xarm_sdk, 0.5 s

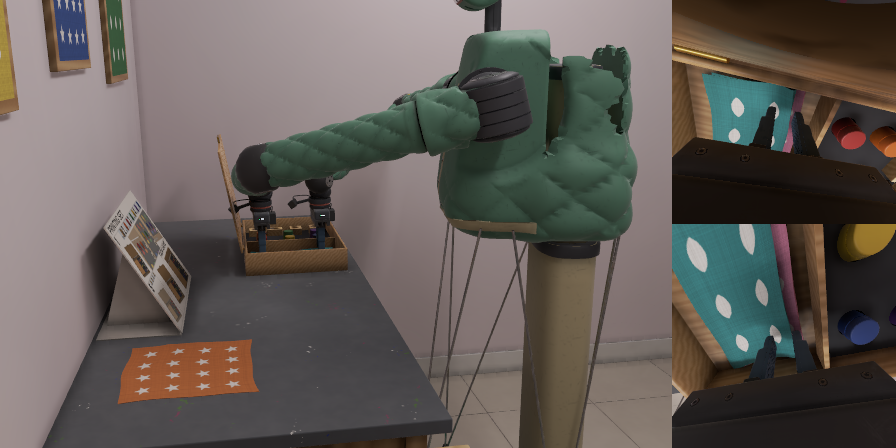R 519 -377 42, -1 0 -100, 25 -97 0, 24. L 697 -332 41, 0 0 -100, 24 -97 0, 24. Base. Camera 280 1697 635, 9 -97 -24, -100 -9 -1
right.set_servo_cartesian([519.4, -377.2, 42.0, -179.9, 0.4, 14.2])
right.set_gripper_position(185)
left.set_servo_cartesian([696.8, -332.1, 41.0, -180.0, 0.2, 14.0])
left.set_gripper_position(184)
base.move(0.0, 0.0, 0.0)

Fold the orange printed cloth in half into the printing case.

right.set_servo_cartesian([518.2, -377.8, 73.4, -179.9, 0.4, 14.2])
left.set_servo_cartesian([694.3, -332.9, 72.2, -180.0, 0.1, 14.0])
